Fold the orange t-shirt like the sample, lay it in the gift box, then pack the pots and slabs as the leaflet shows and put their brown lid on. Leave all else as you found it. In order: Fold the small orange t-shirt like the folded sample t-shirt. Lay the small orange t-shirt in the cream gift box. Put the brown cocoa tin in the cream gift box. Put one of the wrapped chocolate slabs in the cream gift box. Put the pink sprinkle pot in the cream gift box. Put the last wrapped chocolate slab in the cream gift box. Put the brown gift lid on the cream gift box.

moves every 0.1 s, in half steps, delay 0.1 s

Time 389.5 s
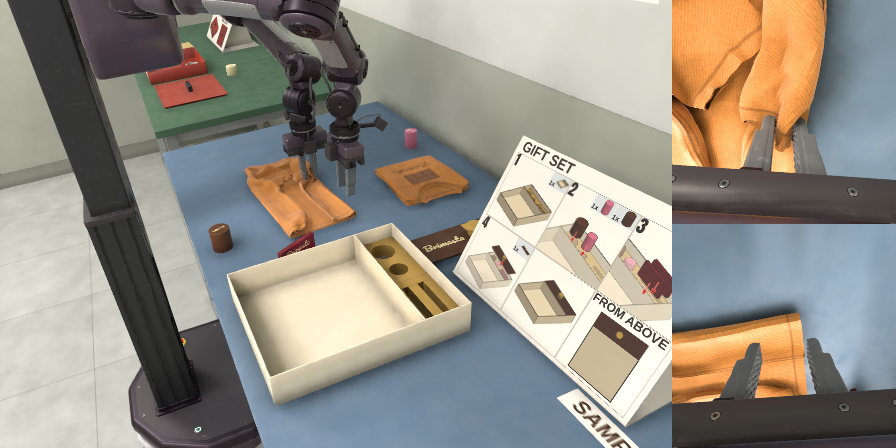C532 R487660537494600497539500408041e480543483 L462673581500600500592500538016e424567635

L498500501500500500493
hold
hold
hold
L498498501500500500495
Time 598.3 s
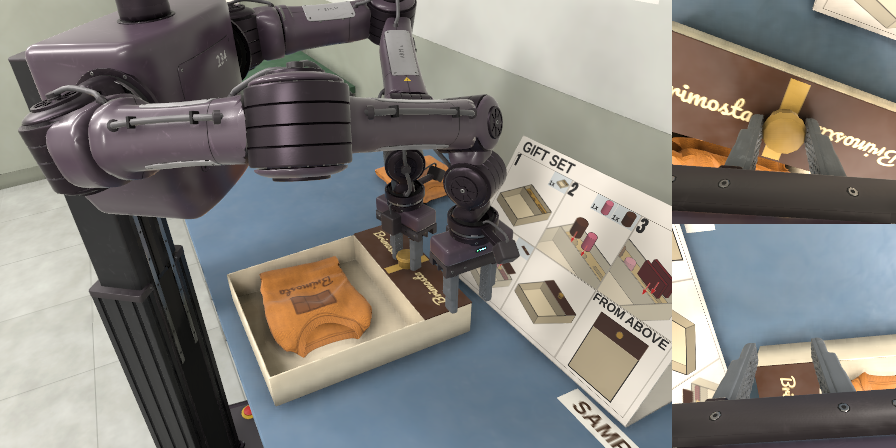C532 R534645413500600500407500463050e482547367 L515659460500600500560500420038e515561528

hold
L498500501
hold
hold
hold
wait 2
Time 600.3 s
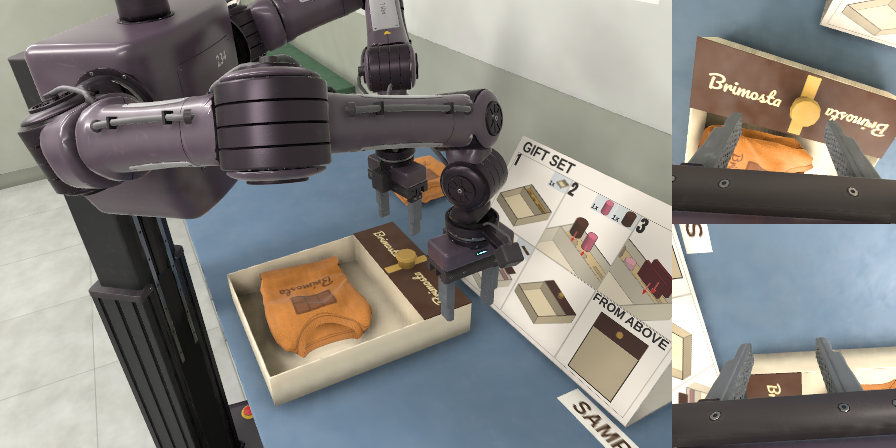C532 R531639402500600500409500459072e476543359 L512640470501600500556499417083e508544540

R493486475500496500510 L481478551500508500507e465474547
R492484473 L481480551500506500500
R491484474500498500509 L480482553501506502508
R491486476 L479484558502508501500
R491486476500498500509 L479486558502508499507
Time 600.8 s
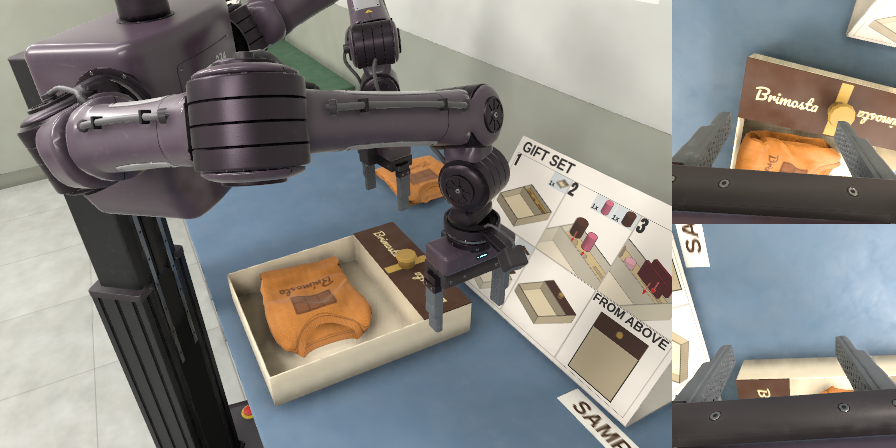C532 R530636396500600500410500457097e473541355 L508635483500600499551499414099e500542553

R492486477500496500500 L480490555500506500500
R493488481 L481494549500504500500
R494492485 L486496537502504499500
R495494489 L491498526
R498496492499498498500 L493498512
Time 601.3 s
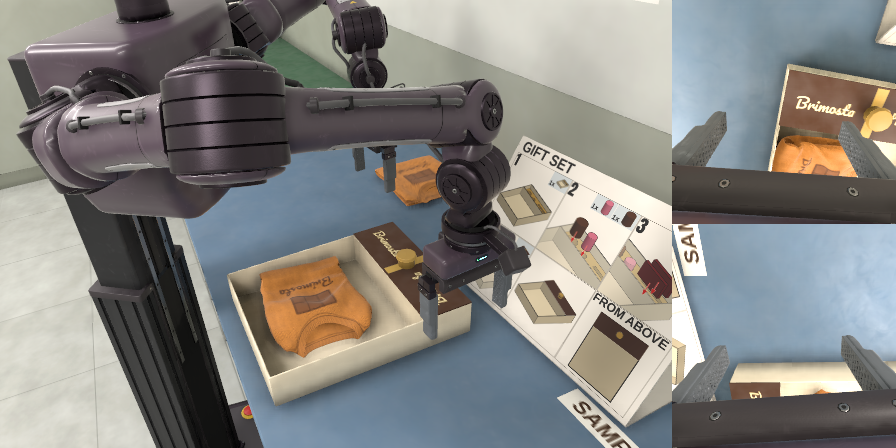C532 R528633391500600500411500455106e470540352 L503633497501600499546499411106e487547567

L497498503500500500500
R498500499500500500500
hold
hold
hold
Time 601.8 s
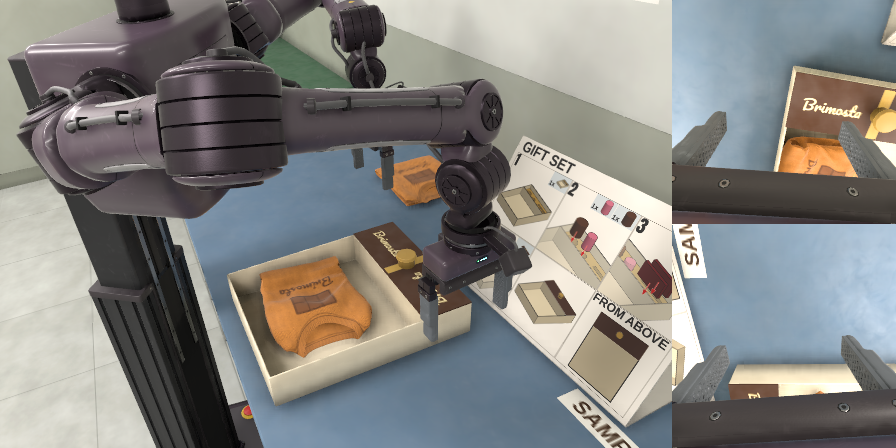C532 R528632390500600500411500454106e469539351 L503633499500600500546500411106e485548568

hold
hold
hold
hold
hold
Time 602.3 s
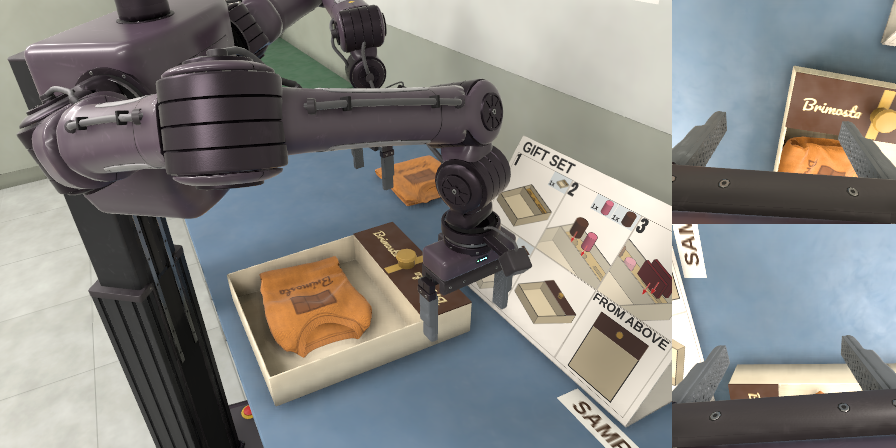C532 R528632390500600500411500454106e469539351 L503633499500600500546500411106e485548568

hold
hold
hold
hold
hold
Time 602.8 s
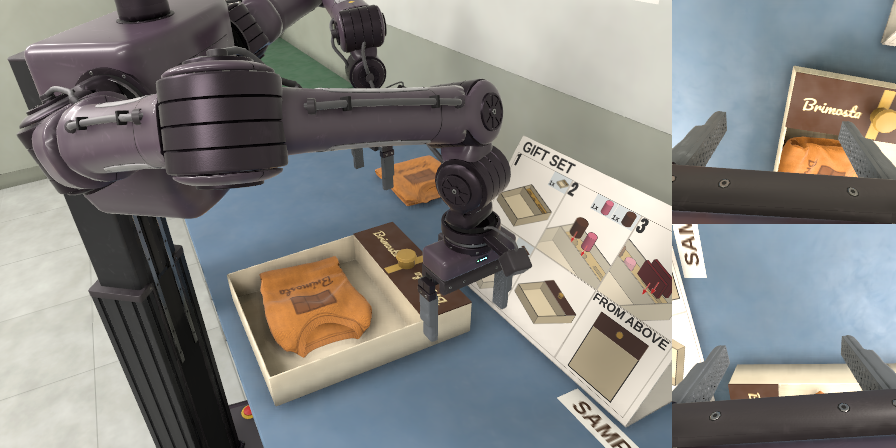C532 R528632390500600500411500454106e469539351 L503633499500600500546500411106e485548568

done
